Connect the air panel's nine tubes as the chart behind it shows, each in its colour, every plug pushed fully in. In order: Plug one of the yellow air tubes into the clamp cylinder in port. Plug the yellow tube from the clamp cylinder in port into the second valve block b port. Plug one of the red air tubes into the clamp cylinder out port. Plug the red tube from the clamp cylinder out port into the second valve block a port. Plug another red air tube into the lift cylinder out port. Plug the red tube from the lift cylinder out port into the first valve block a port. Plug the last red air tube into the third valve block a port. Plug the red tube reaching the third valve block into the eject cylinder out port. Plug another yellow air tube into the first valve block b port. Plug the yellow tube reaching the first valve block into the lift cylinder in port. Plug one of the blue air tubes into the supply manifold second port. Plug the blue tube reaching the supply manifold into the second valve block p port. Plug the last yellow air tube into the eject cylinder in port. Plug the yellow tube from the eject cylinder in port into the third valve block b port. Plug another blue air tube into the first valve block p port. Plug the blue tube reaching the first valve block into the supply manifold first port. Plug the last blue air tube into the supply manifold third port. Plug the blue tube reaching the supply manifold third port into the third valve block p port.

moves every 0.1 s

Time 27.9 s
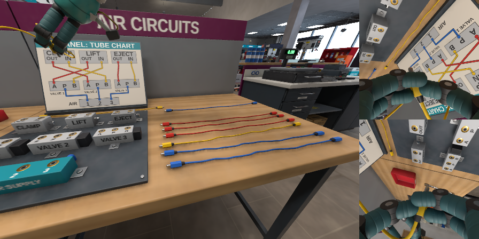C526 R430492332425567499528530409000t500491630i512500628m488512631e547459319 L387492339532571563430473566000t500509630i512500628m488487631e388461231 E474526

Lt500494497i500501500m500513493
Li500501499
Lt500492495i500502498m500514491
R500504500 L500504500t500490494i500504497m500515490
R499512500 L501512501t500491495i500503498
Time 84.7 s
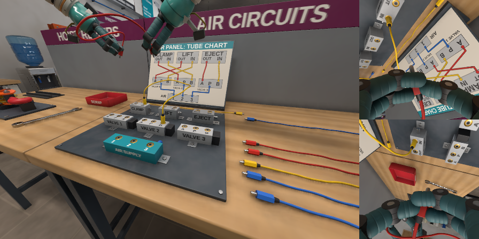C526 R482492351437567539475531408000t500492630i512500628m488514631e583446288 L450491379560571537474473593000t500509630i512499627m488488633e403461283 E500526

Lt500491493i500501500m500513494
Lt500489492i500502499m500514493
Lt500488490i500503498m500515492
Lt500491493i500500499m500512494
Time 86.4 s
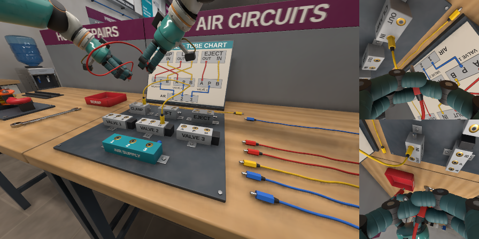C526 R477503353436567539475530408000t500492630i512500628m488514631e577452291 L454515380561570537474474593000t500509630i512499627m488488633e405473284 E500526

L505539502
Rt500509495m500484489 L503533502
L502525501500499500500
L501516500
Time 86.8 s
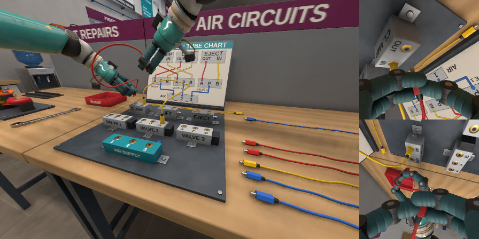C526 R477504353436567539475531408000t500492630i512500628m488513631e577452291 L455529380561571536474475593000t500509630i512499627m488488633e409480285 E500526

L500509500
hold
hold
L500500500
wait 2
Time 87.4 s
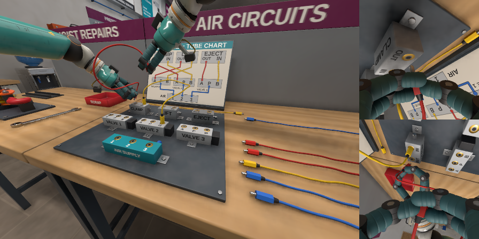C526 R477504353436567539475531408000t500492630i512500628m488513631e577452291 L455532380561571536474475593000t500509630i512499627m488488633e410481285 E500526

hold
R501499499t500508496
R501499498t500505498i500498498m500487491
hold
Rt500506497m500486490
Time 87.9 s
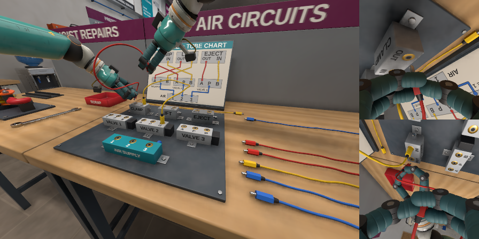C526 R477503352436567539475531408000t500492630i512500628m488513631e577452291 L455532380561571536474475593000t500509630i512499627m488488633e410481285 E500526

Rt500508496i500496497m500485489
R500500500t500509496m500484489
L501503500
L501506500
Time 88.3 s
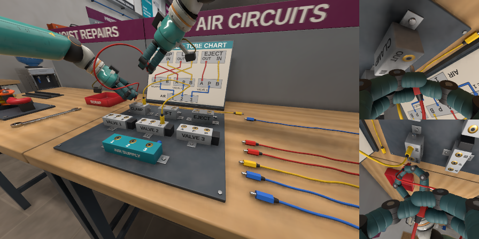C526 R477503352436567539475531408000t500492630i512500628m488513631e578452291 L456533380561571536474475593000t500509630i512499627m488488633e410482285 E500526

Rt500509495 L502508500
L501507500
L501507500
L500506500
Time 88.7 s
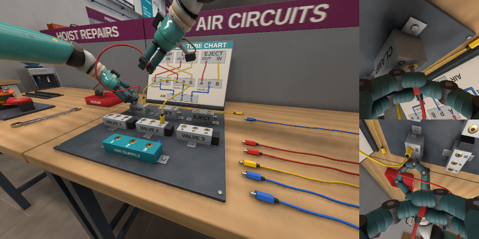C526 R477503352436567539475531408000t500492630i512500628m488513631e578452291 L456535380561570536474475593000t500509630i512499627m488488633e411483285 E500526

L499504500
L496504498t500490492i500501499m500513493
L494504497t500488491i500503498m500514492
L493505497t500486490i500504498m500516492
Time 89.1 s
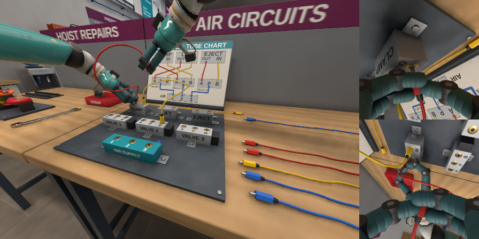C526 R477503352436567539475530408000t500492630i512500628m488513631e577452291 L456535380561570536474475593000t500509630i512500627m488488633e410484285 E500526

L493505497t500485488i500505497m500517490
L492505496t500483487i500506496m500519489
L492506497498500502500t500482486
L493507497497500504500
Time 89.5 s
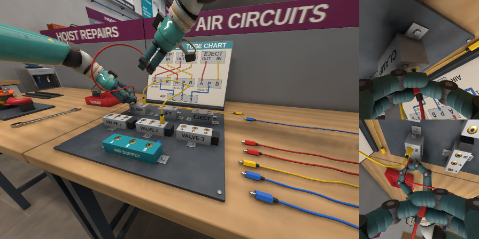C526 R477503352436567539475530408000t500492630i512500628m488513631e577452291 L454536379561571536474475593000t500509630i512501627m488488633e409484285 E500526

L495509498496500506500t500483486m500520488
L495511498495500508500
L495512498494500510500
L496514498494500511500
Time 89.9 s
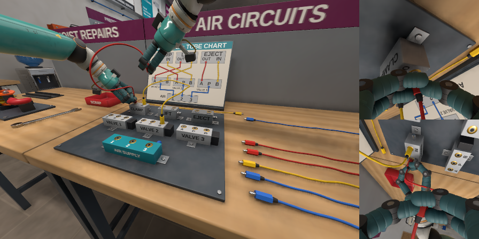C526 R477504352436566539475530408000t500492630i512500628m488513631e577452291 L454537379553579531477478595000t500509630i512501627m488488633e412481287 E500526

L496514498495500508500
L495510498497500504500
hold
hold
L496508498t500488492i500503498m500514494
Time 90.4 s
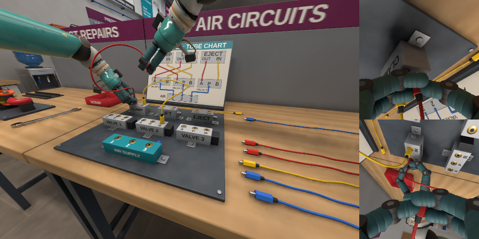C526 R477504352436567539475530408000t500492630i512500628m488513631e577452291 L454537379550582530477479595000t500510630i512501627m488488633e415479288 E500526

L497505499498500502500t500497499i500501500m500504499
L498503499t500501500i500499500m500499500
L499501500t500502500i500497500m500498500
L501499500t500504500i500496500m500497500
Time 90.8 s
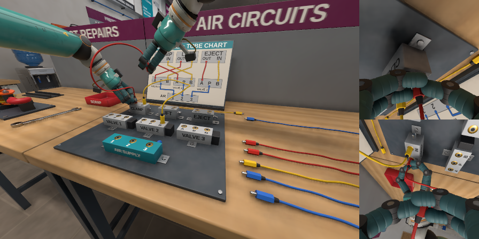C526 R477503352436567539475531408000t500492630i512500628m488513631e578452291 L454537379549583528478481596001t500511630i512500627m488486633e416479288 E500526

L502496501t500505499i500492500m500495499
L501495500t500509499i500486502m500492498
L500494499501500499500t500505499i500487503m500497498
R500502499499501500500 L496489498i500490503
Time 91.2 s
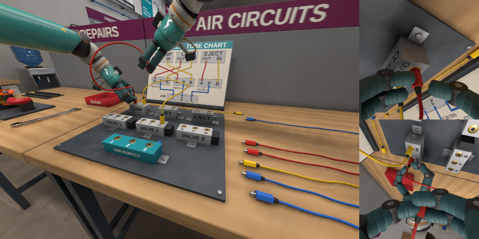C526 R477503352436566539475531408000t500492630i512500628m488513631e578452291 L454535379549582529477480595018t500519629i512486629m488480631e415478288 E500526

R499502497499504499500 L494483496501500499500m500502499
R497502493499510499500 L491475494i500497501
R495503487499515499500 L489469492500501499500
R494504482498520499500e488488499 L488464492
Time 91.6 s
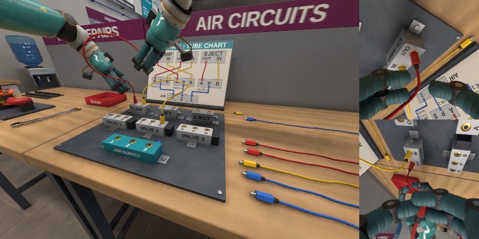C526 R476504349443568546464530412000t500492630i512500629m488513631e575446290 L450524376550581530478479595019t500519629i512483630m488482631e408472285 E500526

R494505480498525499500t500510494i500495496m500483488e484499502 L488461491
R493505481498527500500t500509495m500484489e478501503 L489464486500504499500
R492507482498525500500t500510494m500483488e471500503 L490470478501508497500
R493517487499520499500t500512493i500494495m500482487 L490481468502514495500
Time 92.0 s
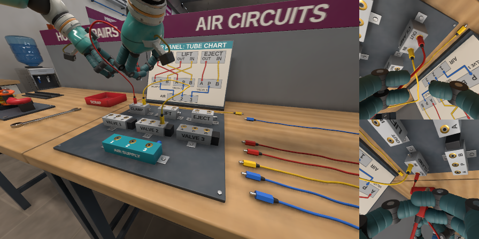C526 R474507341464570561435528430000t500492630i512500628m488513631e566445291 L446509370553580527483479596020t500519629i512482630m488482631e399465281 E500526

R494528494499514499500t500509495i500496496m500484489 L490492459503520494500
R496538502499507500500 L491498454503523493500
R498544506e489527504 L492499453503524492500
R499542505e492525503 L493500454502523492500
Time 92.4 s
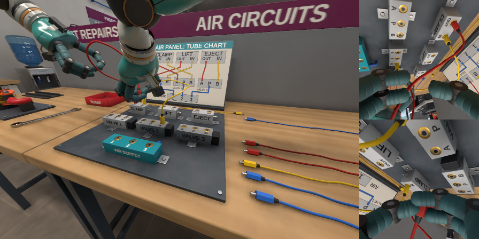C526 R472522341473571565426528439000t500492630i512500628m488513631e558455293 L442506350567573512511474596019t500519629i512482630m488482631e386468270 E500526

R499535503t500510494i500495496m500483488e494523502 L493500457502521493500
R499526501t500509495m500484489e496518501 L495501468502516495500
R500515501e497510501 L497500481501511496500
R500507500 L499501491
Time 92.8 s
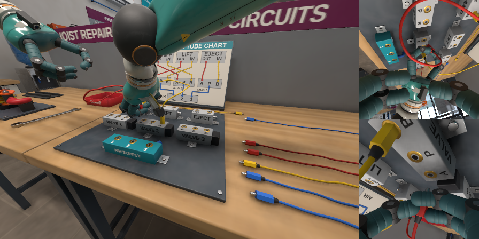C526 R472534342473571565426528438000t500492630i512500628m488513631e556462294 L440506335574567496532470590019t500519629i512482630m488482631e381470265 E500526

hold
hold
R500500500
hold
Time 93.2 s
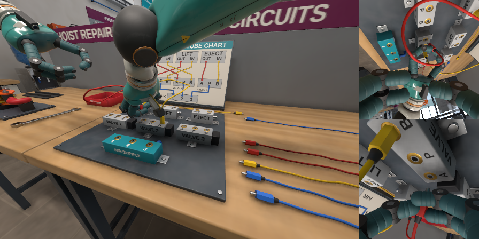C526 R472534342473571565426528438000t500492630i512500628m488513631e556462294 L440506335574567495533470590019t500519629i512482630m488482631e381470265 E500526

hold
hold
hold
hold
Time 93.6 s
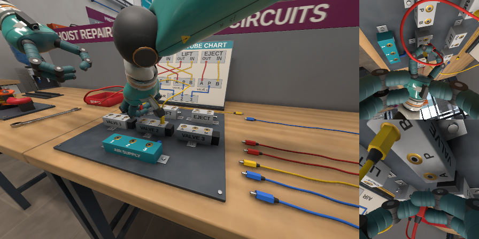C526 R472534342473571565426528438000t500492630i512500628m488513631e556462294 L440506335574567495533470590019t500519629i512482630m488482631e381470265 E500526

hold
hold
R501504499501500499500
R501508499
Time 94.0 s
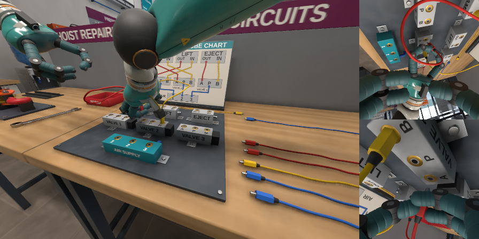C526 R472535342473571565427529439000t500492630i512500628m488513631e556463294 L440506335574567495533470590019t500519629i512482630m488482631e381470265 E500526

R501509499
R501508499
R501507499
R500506499
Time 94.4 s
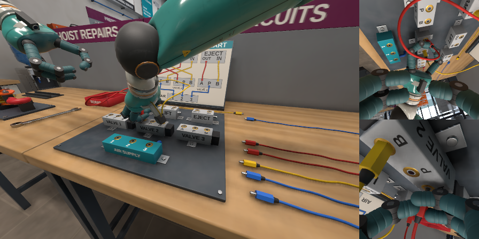C526 R472537341473571565426529439000t500492630i512500628m488513631e556465294 L440506335574567495533470590019t500519629i512482630m488482631e381470265 E500526

R501505497t500511493i500494495m500483488
R502505495500500499500t500513492i500493495m500482487
R503505495t500515490i500492493m500481486
R503505494
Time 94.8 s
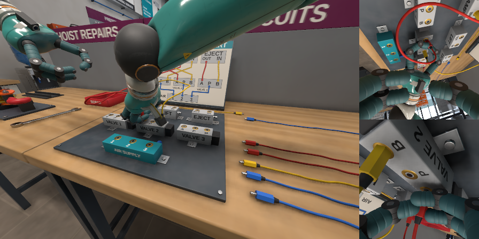C526 R473538340473570566426529439000t500492630i512499628m488513630e556466294 L440506335574567495533470590019t500519629i512482630m488482631e381470265 E500526

R503506494498500499500m500481487 L501500500
R503507494496500498500
R503508495493500497500
R502510495490500496500
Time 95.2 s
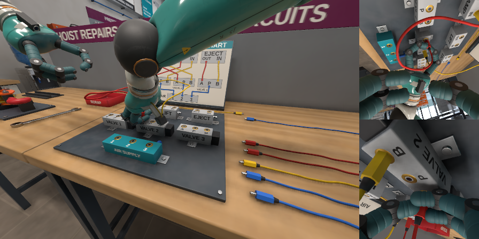C526 R473538340475573563427528438000t500492630i512499628m488513630e556465294 L440506335574567495533470590019t500519629i512482630m488482631e381470265 E500526

R502512496488500495500e492496499
R501513496489500496500e492497499
R501511496493500497500
Rt500517486i500493494m500484492
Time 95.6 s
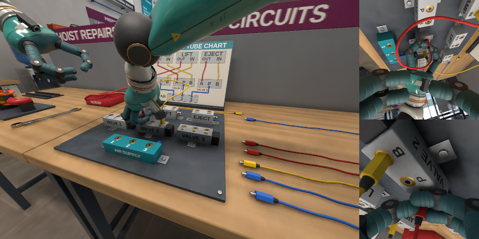C526 R473540339478582553428523435000t500491630i512499628m488513630e554463293 L440506335574567495533470590019t500519629i512482630m488482631e381470265 E500526

hold
hold
hold
hold
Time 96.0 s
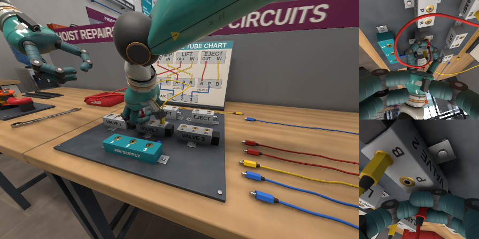C526 R473540339478582553428523435000t500491630i512498628m488514631e553463293 L440506335574567495533470590019t500519629i512482630m488482631e381470265 E500526

R502510495497499498500
R502511496494499497500
R502511495493500496500
R502511495494500497500
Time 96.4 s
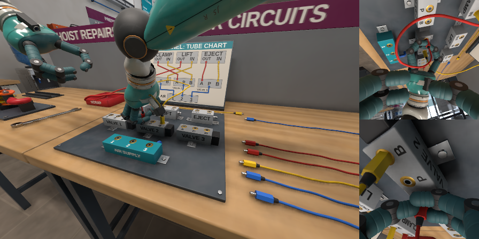C526 R473540339481586548428521433000t500491630i512498628m488514631e552463293 L440506335574567495533470590019t500519629i512482630m488482631e381470265 E500526

hold
hold
R501508496498500498500t500513491i500495496m500487494 Lt500504500i500496500m500496500
R501506497t500505497i500498498m500495498 Lt500513501i500487500m500488500
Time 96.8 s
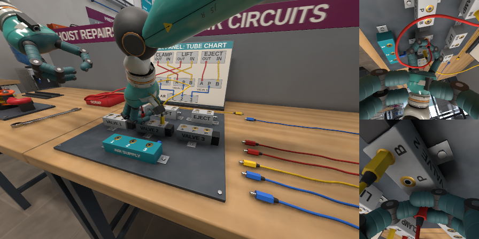C526 R473540340481587546429520433000t500491629i512498628m488514631e552463293 L440506335574567495533470590024t500521629i512480630m488480631e381470265 E500526

R501503498t500499500i500501500m500501500 Lt500516505i500480509m500480509
R500501499t500498500i500502500m500502500 Lt500517513i500478516m500479516
R500500500t500496500i500504500m500503500 Lt500516514m500485513
R499498501t500495500i500505500m500504500 L500499500
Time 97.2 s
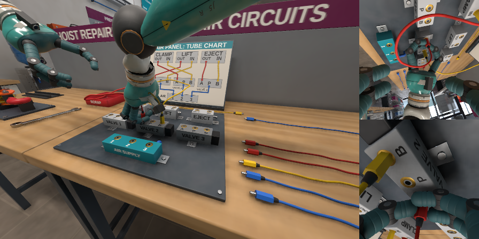C526 R473540339482587545429520433003t500488629i512501628m488517631e551463293 L440506335574567495533470590069t500543643i512456646m488457646e381470265 E500526

R499496501t500492500i500516501m500508499 L501493500500500501500t500505504m500498502
R500494499501500501500i500515502m500505499 L504486498500500503500
R502489496i500512502m500501500 L512483492499498508500
R503482493501500501500m500496500 L522484486499497514500
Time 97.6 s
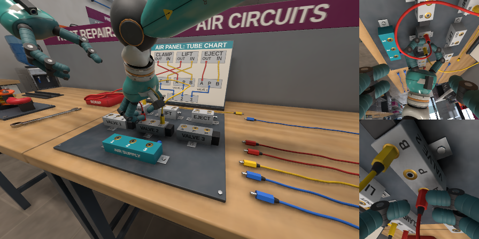C526 R474536338481587546429520433020t500481629i512516630m488521631e553461293 L443500333568573496533473590073t500546646i512456646m488455647e380466264 E500526

R504474490 L533489481499496521500
R505468487e510475498 L539495478498494525500
R506462486e511471496 L541498477498493527500
R508459487e513472495 L541498477498494527500
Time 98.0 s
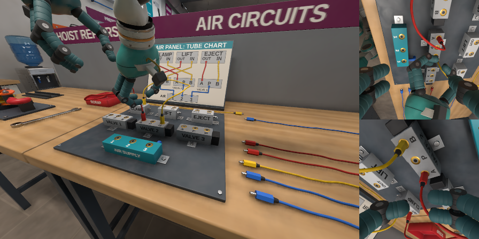C526 R476523334481586547429521433019t500481629i512517630m488518630e557450292 L457498325541591499533486593073t500545645i512456646m488455647e385455268 E500526

R515463490499497499500 L542498477498494527500
R524471493498493497500 L541500477497493527500
R536481497497489495500 L537499479498494524500
R546490500496486493500 L531499482499495520500
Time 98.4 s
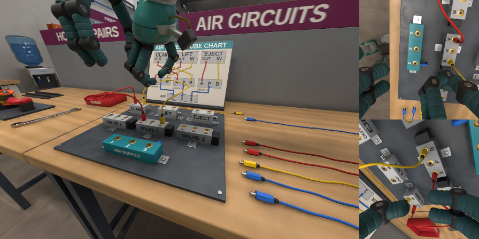C526 R489509331480588542439523424019t500481629i512517630m488518630e569442290 L475497314499600499527501596073t500545645i512456646m488455647e405446281 E500526

R550494501495485493500 L520500488499497513500
R550494502495484492500 L510500494499498507500
R549495502495484492500e538496487 L503500499
R550495502495484492500e536496485 L501501500e503497500
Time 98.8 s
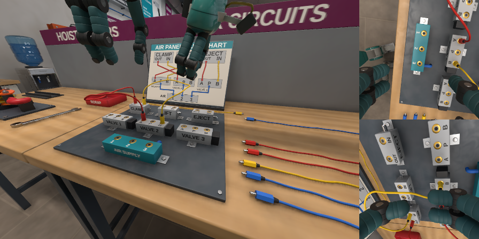C526 R511506331481593532461523411019t500481629i512517630m488518630e588440285 L479496312490599498524504597073t500545645i512456646m488455647e415443285 E500526

R551496502496484492500
R551494501496484492500
R551496501495484492500
R550495502496484493500
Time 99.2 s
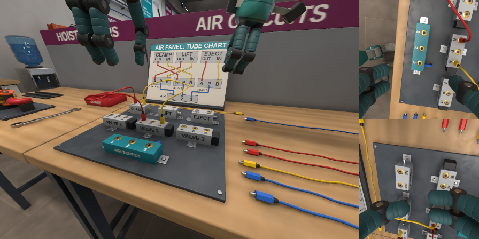C526 R531504332485596523483521404019t500481629i512517630m488518630e602440278 L479497312490599498524504597073t500545645i512456646m488455647e415442285 E500526

R550495502496484493500
R551495501496483492500
R550495501495483492500
R550495501495484492500e513497488
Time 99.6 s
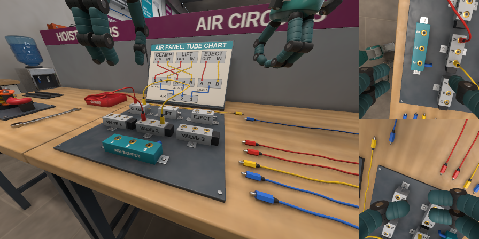C526 R556502332492599513513514402019t500481629i512517630m488518630e612441271 L479496312490599498524504597073t500545645i512456646m488455647e415442285 E500526

R550494502496484492500
R550494502496484492500
R550494501496484492500
R550495501496484492500
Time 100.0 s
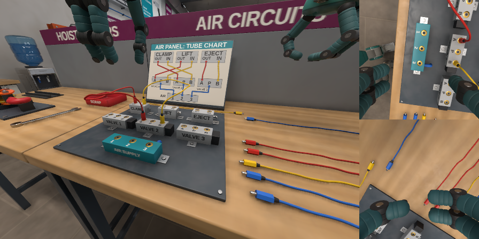C526 R578499333501600506538506408019t500481629i512517630m488518630e617440266 L479496312490599498524504597073t500545645i512456646m488455647e415442285 E500526

R549495501496484493500
R546495501496485493500
R536496501497489494500
R524498501498492496500
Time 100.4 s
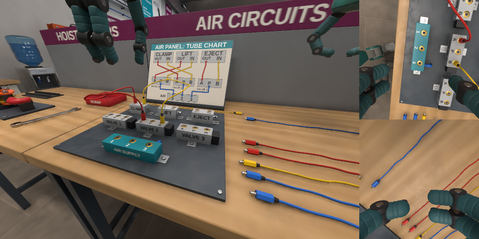C526 R596496333509600502555497417019t500481629i512517630m488518630e620441263 L479496312490599498524504597073t500545645i512456646m488455647e415442285 E500526

R512499500
R503500500500499499500
R500500500
hold
B500500499
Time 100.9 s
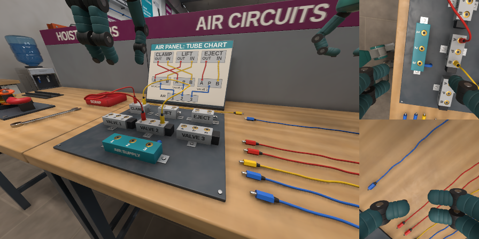C526 R598496333510599502557496418019t500481629i512517630m488518630e620441263 L479496312490599498524504597073t500545645i512456646m488455647e415442285 E500526

B502499492
B505496479
B509494465
B512492452
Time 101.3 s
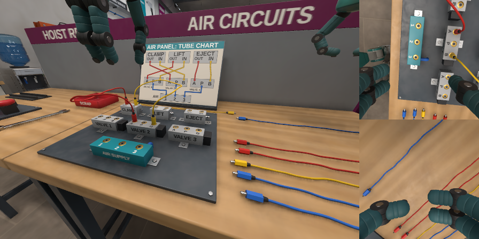C526 R598496333510599502557496418019t500481629i512517630m488518630e620441263 L479496312490599498524504597073t500545645i512456646m488455647e415442286 E500526

B514489441
B515488433
B516487430
B516487429
